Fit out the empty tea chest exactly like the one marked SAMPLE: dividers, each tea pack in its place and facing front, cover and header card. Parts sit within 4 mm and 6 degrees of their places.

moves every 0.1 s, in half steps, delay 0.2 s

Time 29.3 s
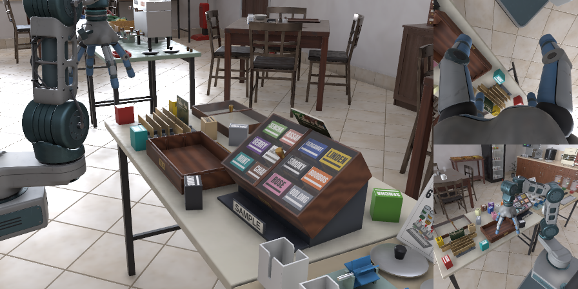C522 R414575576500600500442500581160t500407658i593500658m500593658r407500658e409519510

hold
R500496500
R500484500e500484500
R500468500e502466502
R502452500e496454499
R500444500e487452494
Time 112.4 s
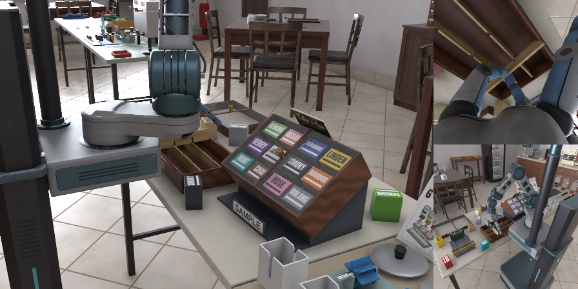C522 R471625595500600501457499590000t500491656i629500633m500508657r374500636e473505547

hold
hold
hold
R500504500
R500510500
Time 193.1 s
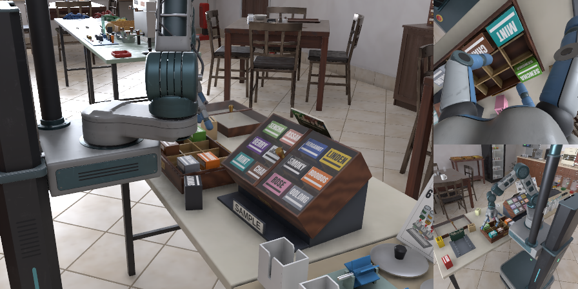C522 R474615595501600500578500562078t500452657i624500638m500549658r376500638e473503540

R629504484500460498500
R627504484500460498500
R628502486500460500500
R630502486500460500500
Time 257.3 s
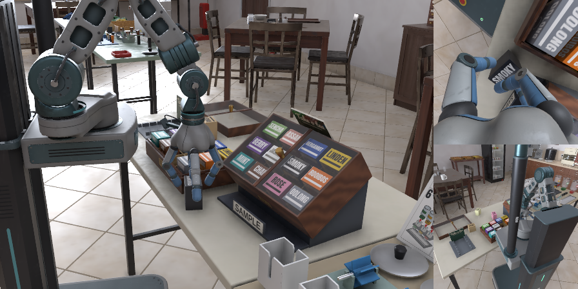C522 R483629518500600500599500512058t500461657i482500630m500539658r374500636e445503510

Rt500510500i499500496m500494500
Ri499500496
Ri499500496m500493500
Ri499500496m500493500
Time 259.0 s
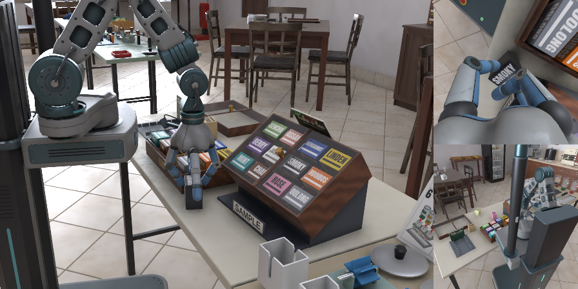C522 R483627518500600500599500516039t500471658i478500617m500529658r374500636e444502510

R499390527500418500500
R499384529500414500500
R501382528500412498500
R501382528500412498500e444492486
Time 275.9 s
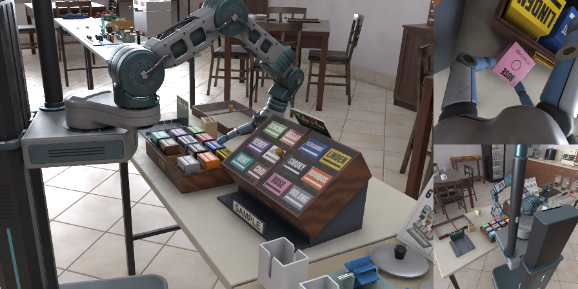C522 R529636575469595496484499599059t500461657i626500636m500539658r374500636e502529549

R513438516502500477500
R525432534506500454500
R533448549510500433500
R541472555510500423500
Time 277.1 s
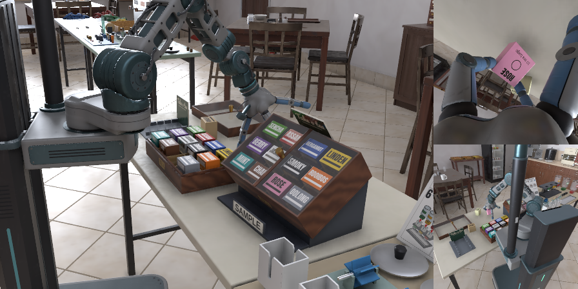C522 R545622594553584509484499599059t500461657i626500636m500539657r374500636e475516555

R500500500
hold
R500502500
R502508500
R502512500
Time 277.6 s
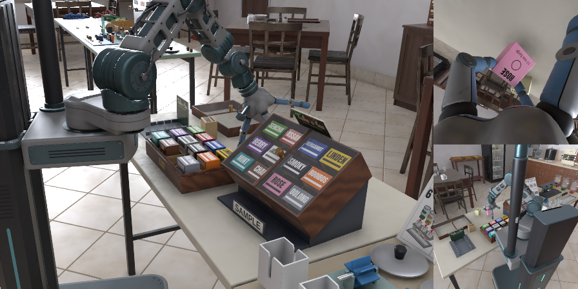C522 R545623594554584509484500599059t500461657i626500636m500539657r374500636e475516555

R500512500
R500510502
R500510502
R500510500
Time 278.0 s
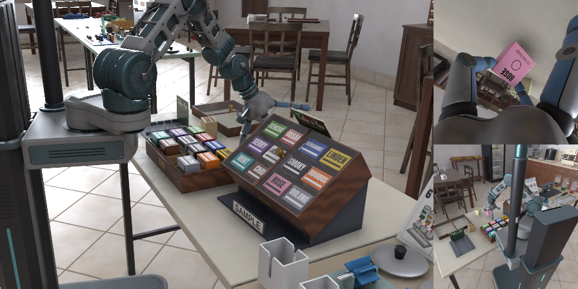C522 R545625594554584509484500599059t500461657i626500636m500539657r374500636e476517556

R500510500
R500510500
R500510500
R500512500
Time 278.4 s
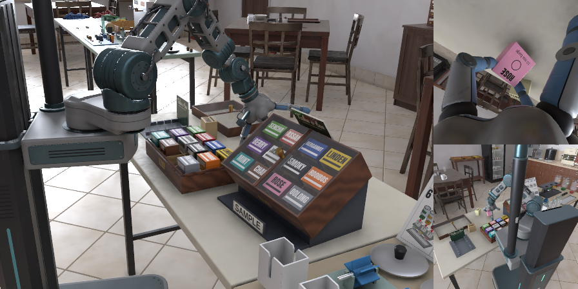C522 R545627594554584509484500599059t500461657i626500636m500539657r374500636e477518557

R498512500
R500496500
R500490500
hold
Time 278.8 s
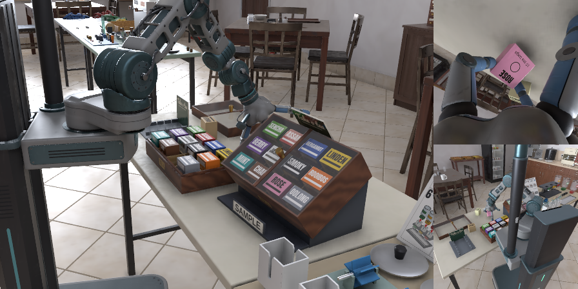C522 R545629594554584509484500599059t500461657i626500636m500539657r374500636e478519558

hold
hold
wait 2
R500502500
hold
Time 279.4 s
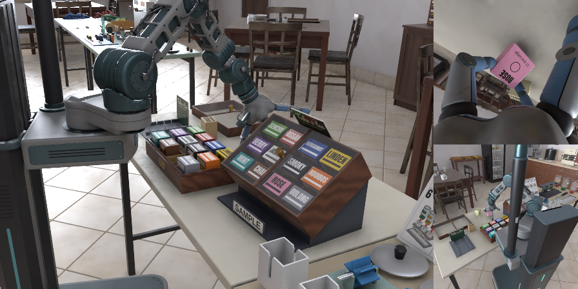C522 R546628594554584509484500599059t500461657i626500636m500539657r374500636e477519557

hold
R496500501
R488502500
R484502499500500502500
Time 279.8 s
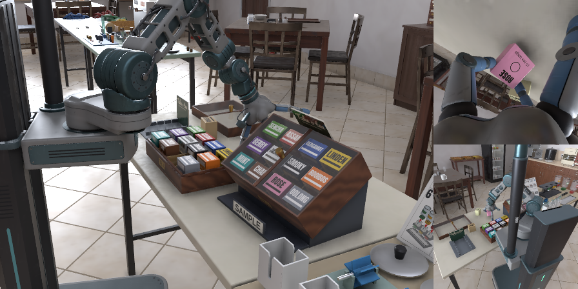C522 R546628594554584509484500599059t500461657i626500636m500539657r374500636e477519557

R483500497499500504500
R485500497498500511500
R486500499497500519500
R486500499497500525500
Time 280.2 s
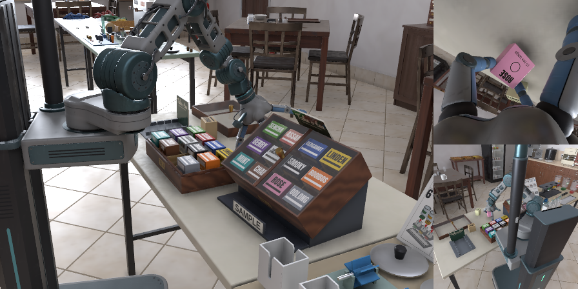C522 R542629594552585508484500599059t500461657i626500636m500539657r374500636e476518557

R487502498496500531500
R489502498496500535500
R489502498497500537500t500501501m500500501
R487502498495500538500i505500495
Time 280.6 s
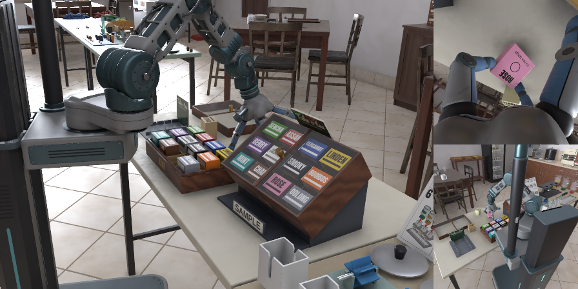C522 R539629593534594505485500599059t500461657i623500638m500539657r374500636e479517555

R487502498495498538500t500502501
R494502499496498531500t500503500i506500494m500497500
R498502498498500523500i502500498m500495499
R496502499499500514500t500503498i502500498m500493498
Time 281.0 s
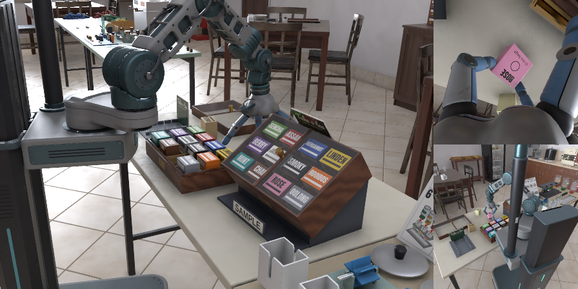C522 R536630593509600502484500599062t500461658i624500637m500541658r374500636e487518555

hold
R500500500
hold
hold
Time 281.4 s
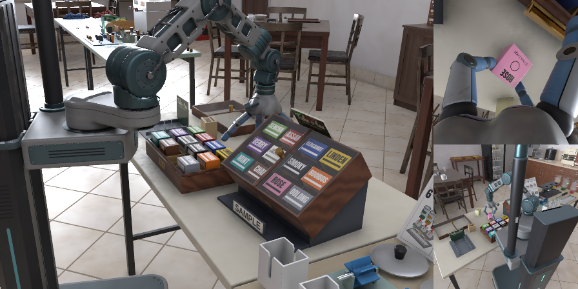C522 R535630593500600500484500599060t500461657i624500637m500540658r374500636e491520556

R502488500501500494500
R506478501501500486500
R518476501503500475500
R533484502504500469500
R543490502504502465500
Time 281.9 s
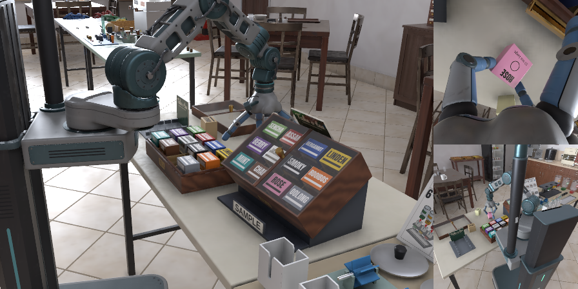C522 R536628593505600501484500599060t500461657i624500637m500540658r374500636e489518555

R545496504504500465500
R545500504506500464500
R545506502505500462500
R545508502504500465500
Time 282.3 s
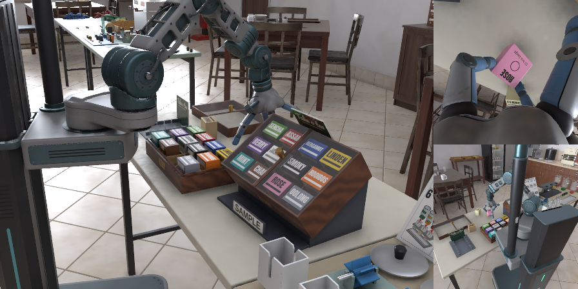C522 R545625594529596505485500599060t500461657i624500637m500540658r374500636e485517555

R539512503502500469500
R523512502504500477500
R506512501502500487500
R494508499
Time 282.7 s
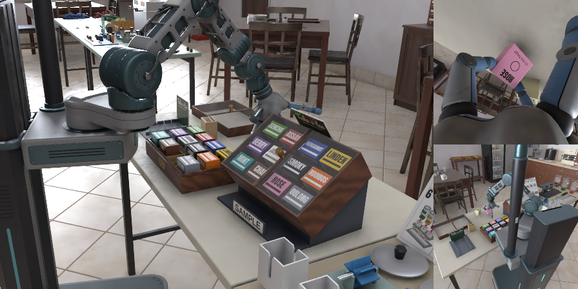C522 R555627595551586508484500599060t500461657i624500637m500540658r374500636e484520557

R488508500
R486506499
R485504497500500502500
R485504497499500504500t500501500m500499499
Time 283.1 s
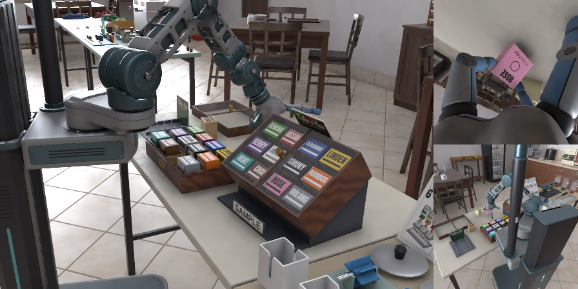C522 R555629595556583509484500599060t500461657i624500637m500540658r374500636e483521559

R486506499499500504500e495502495
R486506499499500504500t500502501m500498499
R487504498499500504500t500503501m500497500
R487504498501500504500t500504500m500495499
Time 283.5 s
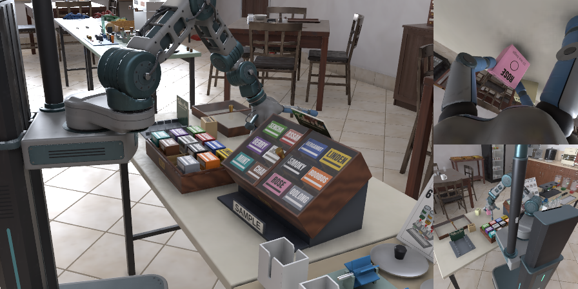C522 R552630594554584508484500599061t500460657i624500637m500540657r374500636e481521558

R486504499501500506500m500493499
R486504499499500506500
R487506498499500506500
R489508498499500508500
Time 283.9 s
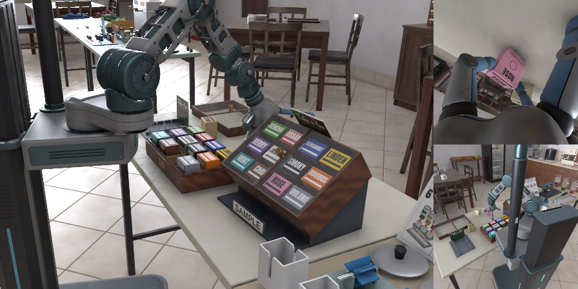C522 R549630594552585508484500599061t500461659i624500637m500541658r374500636e481520557

R493508497499500508500
R496506499499500506500
Rt500500499m500499500
Rt500500498m500498500
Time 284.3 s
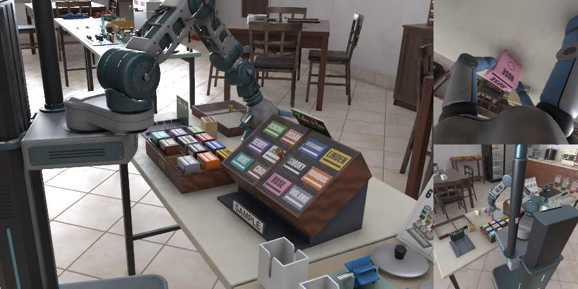C522 R546632593547588508484500599060t500461658i624500637m500540658r374500636e481520557

Rt500501497m500497499
Rt500493498m500503499
Rt500487499m500507499
Rt500485501m500508500
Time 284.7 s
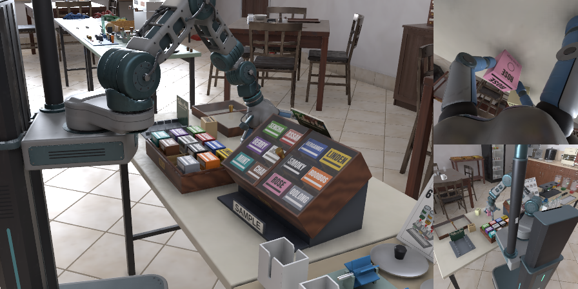C522 R546632593546589508484500599061t500460657i624500637m500540658r374500636e482520557

Rt500497502m500504501
Rt500505501m500500501
Rt500508501m500498500
Rt500505500
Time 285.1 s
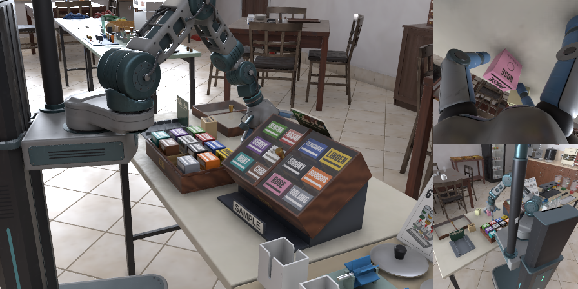C522 R546632593546589508484500599081t500447657i624500637m500546657r374500636e482520557

hold
hold
hold
R500478500
R500456500498498500500
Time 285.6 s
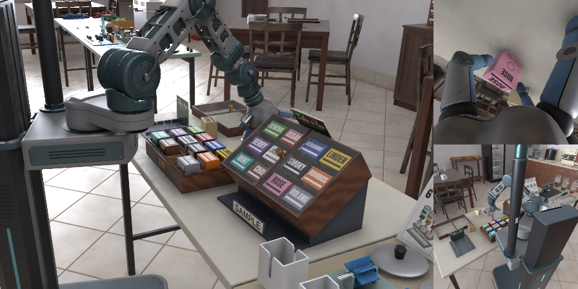C522 R546632593546589508484500599072t500454658i624500637m500545658r374500636e482520557

R502438500489482506500
R506434501480460512500
R509450502472440515500
R510472500469428520500
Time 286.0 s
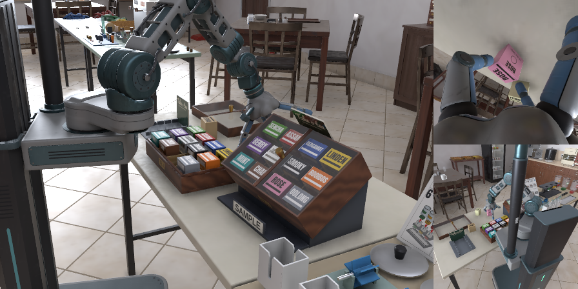C522 R546624593544590507479503598072t500454658i624500637m500545658r374500636e480515555

R510488500470422522500
R512494500472420524500
R510498500478418522500
R511500502482418524500e538526505
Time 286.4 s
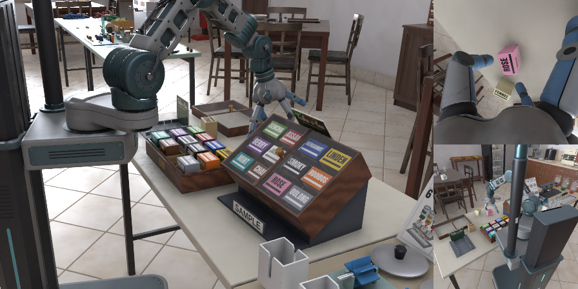C522 R547617593529596505433516573072t500454658i624500637m500545658r374500636e484513553

R510500500486420523500
R510502498490428520500
R507504503495444515500
R504502501498462511500
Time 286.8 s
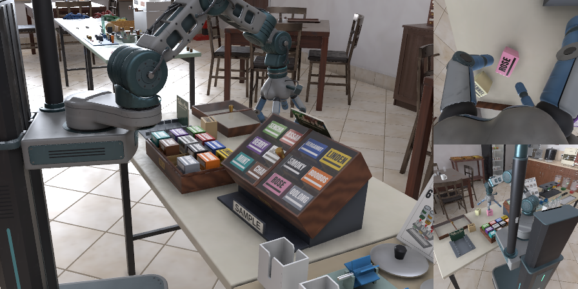C522 R549617593509600502402509519072t500455658i624500637m500545658r374500636e492517555

R502500500499480506500
hold
R500500500
hold
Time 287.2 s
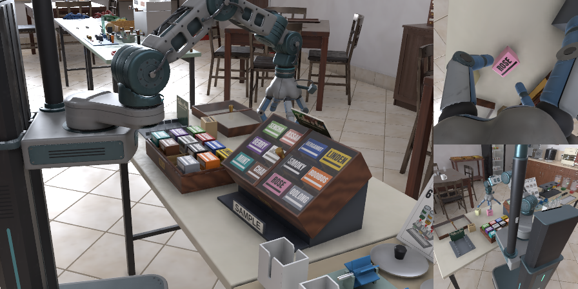C522 R550617593501600500401501488072t500455658i624500637m500545658r374500636e496520556

R500502498
R500516500
R500530500500498500500
R500540500
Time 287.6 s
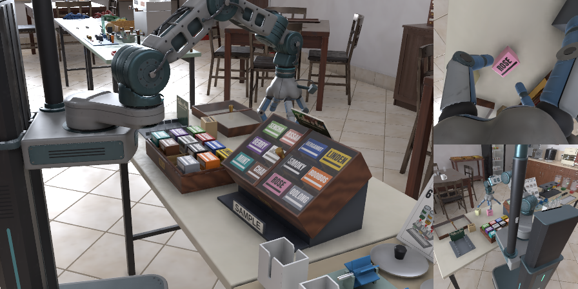C522 R550617593500600500401500487072t500455658i624500637m500545658r374500636e496520556

R500542498
R500538498
R500530500
R500516500
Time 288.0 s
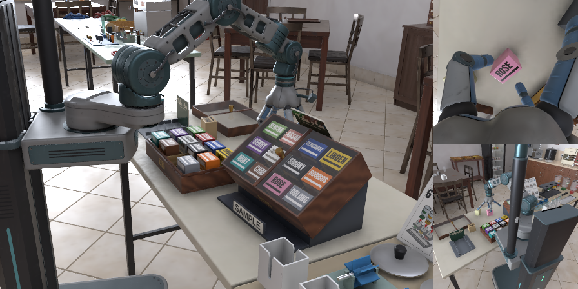C522 R550625593500600500401500486072t500455658i624500637m500545658r374500636e498524558

hold
hold
hold
Rt500511500m500493500
